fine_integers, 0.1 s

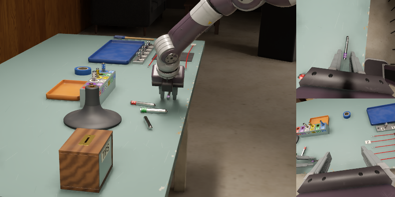R 524 -331 977, 71 0 -71, 0 -100 1, 94. L 550 -105 838, 0 -62 -78, -100 2 -1, 27. Camera 482 1337 1296, 9 -95 -31, -100 -10 2
52442,-33059,97739,28974,87,12010,9375,54972,-10502,83822,18193,-18533,6399,2735

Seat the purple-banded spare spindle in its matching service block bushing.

52447,-33055,97758,28977,84,12009,9400,55004,-10513,83815,18199,-18531,6380,33
